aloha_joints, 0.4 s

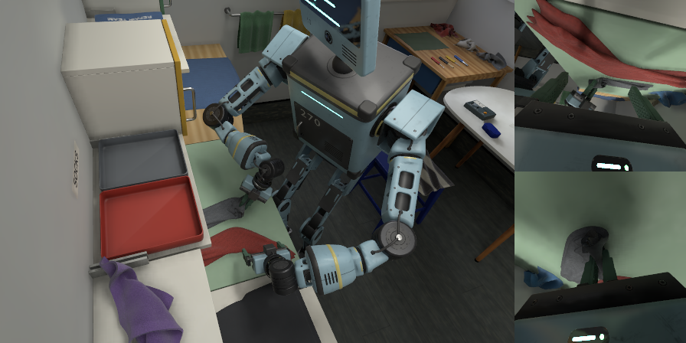R joints 75 19 -91 111 29 -101 59, 401 -61 25, 39 -18 -90, -45 82 -36, 9. L joints 87 34 -83 68 123 -76 -97, 502 134 79, -36 -66 -67, 88 -48 0, 110. Torso joints 442. Base. Camera 910 406 1012, -51 -42 -75, -72 69 10
[1.514, 0.599, -1.446, 1.188, 2.145, -1.320, -1.697, 1.00, 1.307, 0.333, -1.593, 1.942, 0.503, -1.771, 1.023, 0.09, 0.442, 0.000, 0.000, 0.000]

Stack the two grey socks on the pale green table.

[1.513, 0.597, -1.447, 1.186, 2.145, -1.320, -1.698, 1.00, 1.262, 0.351, -1.614, 2.121, 0.510, -1.815, 1.101, 0.04, 0.443, 0.000, 0.000, 0.000]
